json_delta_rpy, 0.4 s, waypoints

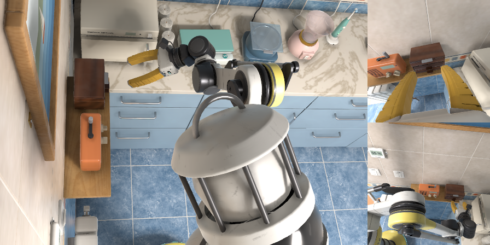R 656 286 127, 0 81 -58, 100 0 0, 66. Camera -75 410 1376, 39 -21 -89, -8 -98 19

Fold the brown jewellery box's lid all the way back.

{"arm": {"position": {"x": -3.6, "y": 70.6, "z": -40.9}, "rotation": {"roll": -0.5, "pitch": 0.1, "yaw": 0.0}, "grip": 0.59}}
